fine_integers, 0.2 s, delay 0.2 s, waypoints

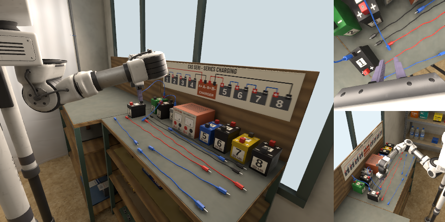R 680 189 158, 10 -3 -99, -31 -95 0, 25. Base. Camera 236 -636 410, 59 74 -33, 79 -61 4
67996,18924,15829,30822,-4901,1687,2545,0,0,0

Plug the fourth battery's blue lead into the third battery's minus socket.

67758,19191,15301,30876,-5065,1435,2545,-56,42,1
